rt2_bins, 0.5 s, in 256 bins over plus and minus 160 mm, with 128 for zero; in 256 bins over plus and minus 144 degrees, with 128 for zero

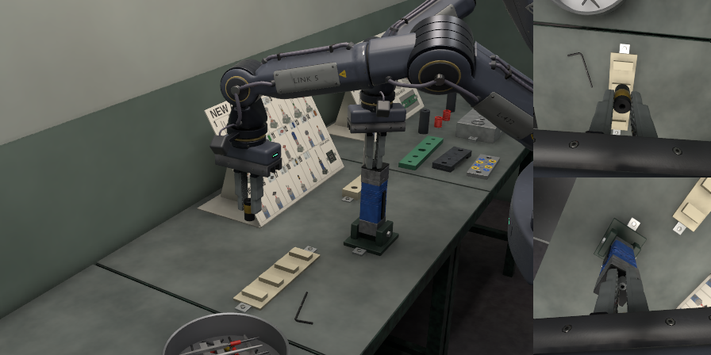R 458 79 200, 0 0 -100, 90 44 0, 9. L 612 370 210, 0 0 -100, 98 -19 0, 18. Base. Camera 179 1306 721, 36 -84 -41, -92 -39 -2

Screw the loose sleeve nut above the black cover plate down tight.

0 134 127 128 128 128 72 255 128 128 128 128 128 128 227 128 128 128
